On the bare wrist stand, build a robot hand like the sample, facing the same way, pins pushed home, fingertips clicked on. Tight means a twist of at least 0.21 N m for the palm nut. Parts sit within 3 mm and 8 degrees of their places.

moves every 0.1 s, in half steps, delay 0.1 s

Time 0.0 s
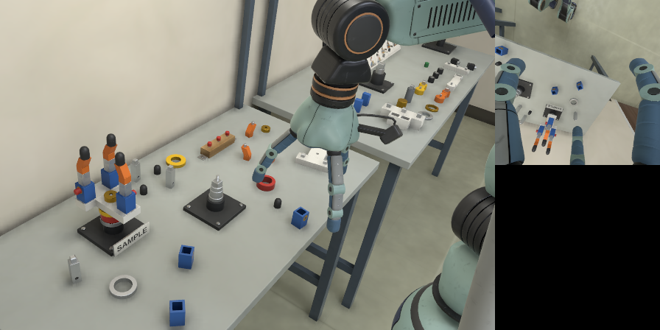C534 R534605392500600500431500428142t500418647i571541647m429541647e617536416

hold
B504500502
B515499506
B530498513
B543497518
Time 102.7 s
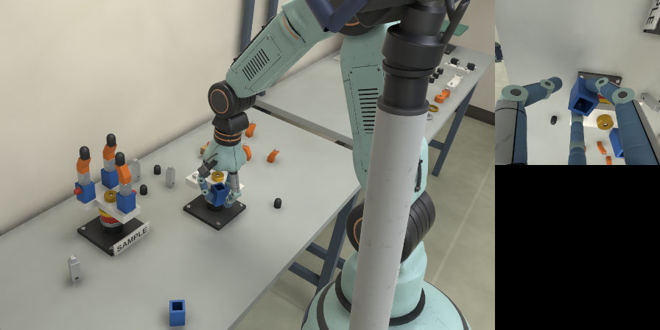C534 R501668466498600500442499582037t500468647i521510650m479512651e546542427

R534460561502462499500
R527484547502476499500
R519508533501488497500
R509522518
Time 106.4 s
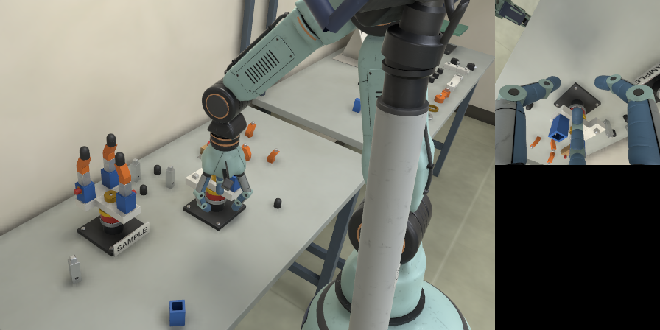C534 R500665447502600502407501536054t500466647i531517647m470517647e552539419

R466546382496456502500
R466546387496456502500
R472542393496460502500
R475536405496468502500
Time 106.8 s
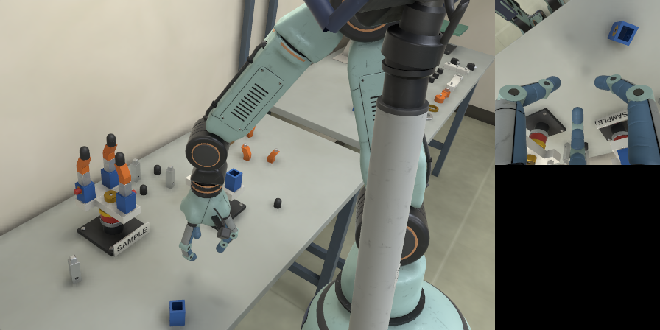C534 R493674422501600502400501504054t500466647i531517647m470518647e543541416

R478534419496474502500
R482534435496484502500
R486532451496492502500
R492530471
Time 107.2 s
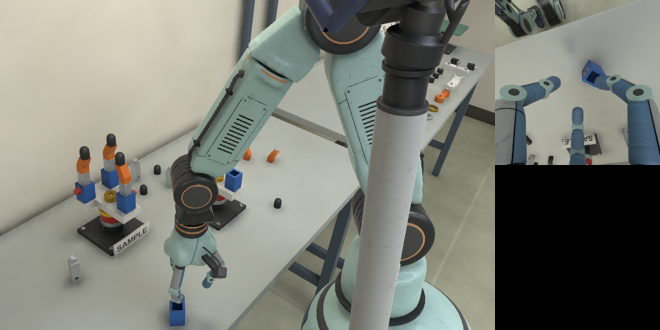C534 R489682404500600501401500484054t500466647i531517647m470518647e533545412

R496528488
R499518498
hold
hold
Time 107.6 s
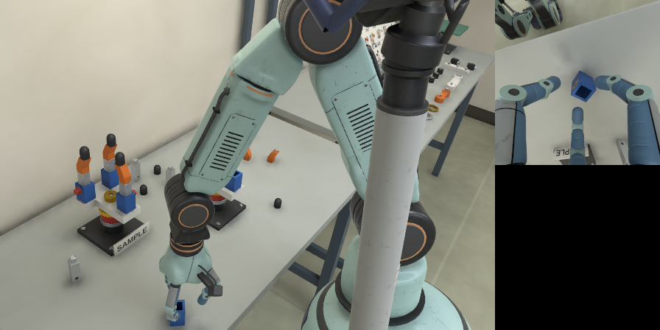C534 R487687400499600500401499483054t500466647i531517647m470518647e527547410

hold
R499512503t500503499i496498499m503498499
R499524503t500509498i489494497m511493497
R499530503499500498500t500504499i495497499m505497499
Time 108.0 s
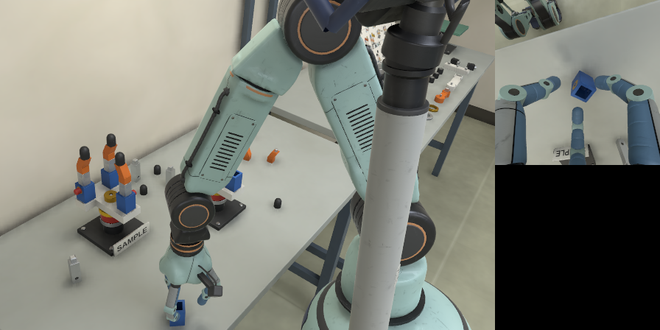C534 R487688400499600500401499483053t500466647i530517647m471517647e527548410

R499530503t500509497i488494496m511493496
R499526503t500496501i504503501m495503501
R500518500500498500500i505503502m494503502
R500510500i508505503m492505503
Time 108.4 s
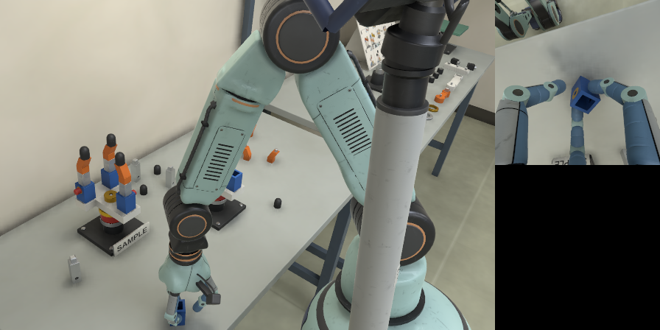C534 R487694401500600500401500483035t500474644i522512644m478512644e521552410

Ri504502501m496503501
Ri501501500m499501500
hold
Ri494497500m506497500
Ri496497501m504497501
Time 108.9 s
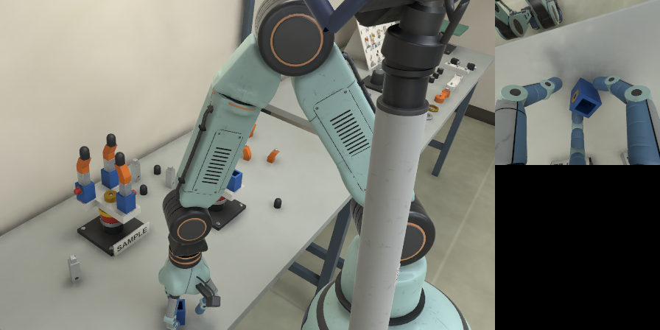C534 R487696401500600500402500482049t500468646i528516647m472516646e520553410

Ri496497501m504497501
Ri496497501m505497501
Ri495497501
Rm505498501
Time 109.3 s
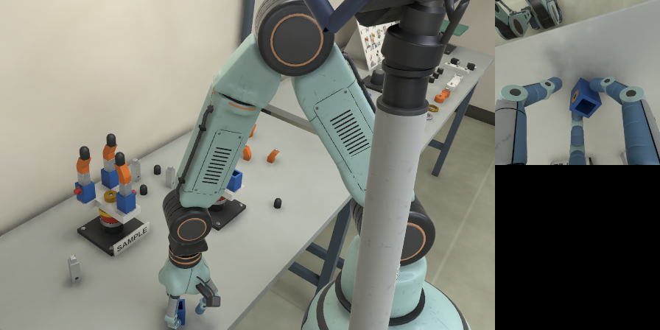C534 R487696401500600500402500482042t500468646i524513648m476513647e520553410

Ri495497501m505498501
Ri495498501
Ri494499501m505498501
Ri492498499m507498500
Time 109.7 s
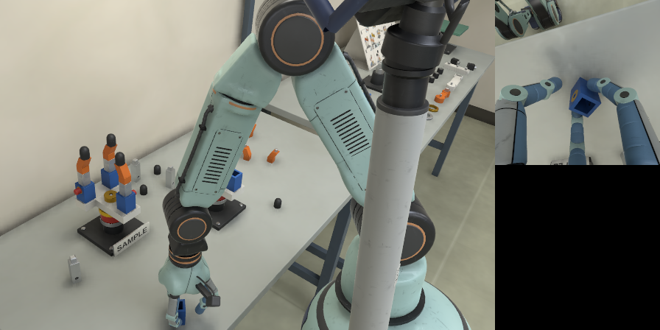C534 R487695401500600500402500482038t500468646i521511650m479512650e520552410

hold
hold
hold
R502484504
R501466515500504500500
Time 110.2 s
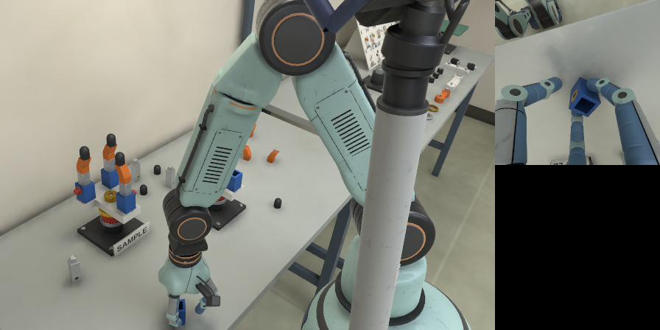C534 R487695401500600500402500482037t500468646i521511651m479511651e520552410

R499458541500516500500
R497460567500532500500
R495462586500556500500
R495464595502578499500
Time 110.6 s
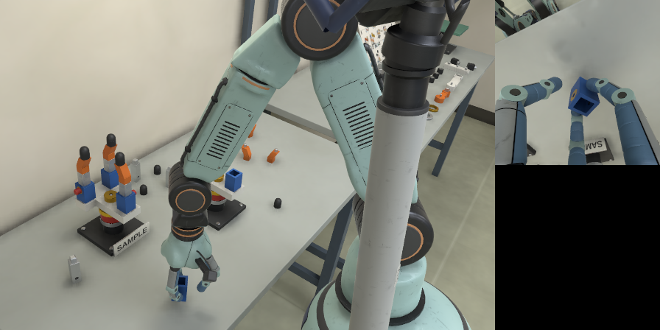C534 R487686412500600499400500500037t500468646i521511651m479511651e528548414

R495464595502588499500
R494462593502590499500
R494462593502590499500
R495464595502590499500
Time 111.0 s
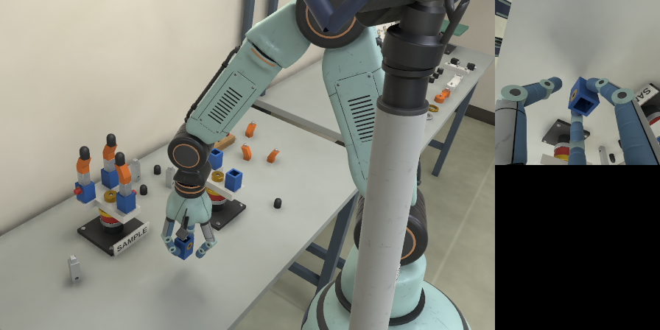C534 R485678432500600499421500561037t500468646i521511651m479511651e534545421

R495464595502590499500
R494464593502590499500
R496464592502588499500
R496464592502588499500
